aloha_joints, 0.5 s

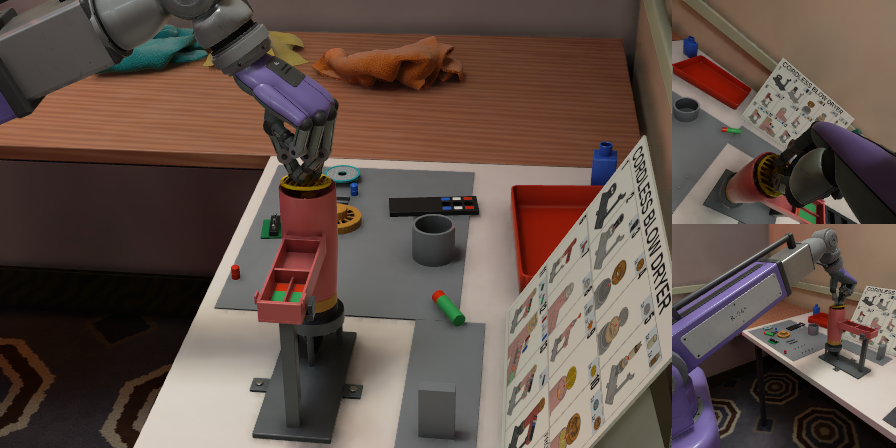R joints -14 113 93 -7 -80 10, 660 149 251, -6 -1 -100, 100 5 -6, 0, tips 15 40 122, 23 61 122, 5 48 122, -8 29 64, -17 31 56. Torso joints 498. Base. Camera 1076 -865 795, -31 82 -49, 94 33 -4
[-0.249, 1.972, 0.093, -0.119, -1.397, 0.178, 0.00, 0.015, 0.040, 0.122, 0.023, 0.061, 0.122, 0.005, 0.048, 0.122, -0.008, 0.029, 0.064, -0.017, 0.031, 0.056, 0.498, 0.000, 0.000, 0.000]

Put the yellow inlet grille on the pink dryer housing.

[-0.247, 1.967, 0.091, -0.102, -1.387, 0.164, 0.00, 0.016, 0.046, 0.120, 0.023, 0.056, 0.121, 0.006, 0.047, 0.122, -0.008, 0.029, 0.066, -0.016, 0.031, 0.061, 0.498, 0.000, 0.000, 0.000]
